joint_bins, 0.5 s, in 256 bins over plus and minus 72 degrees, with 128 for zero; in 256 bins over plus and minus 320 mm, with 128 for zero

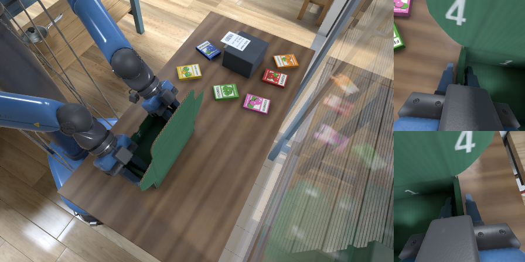R joints -25 -11 91 -28 -43 38, 481 -104 28, 69 -2 -72, 1 -100 3, 28. L joints -26 -10 90 -28 -43 40, 483 95 29, 70 1 -72, 0 -100 -2, 28. Torso joints 832. Base. Camera 692 -229 668, -21 43 -88, 88 48 3

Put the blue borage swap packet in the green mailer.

131 122 156 137 109 113 76 130 122 154 135 112 113 83 128 128 128 128
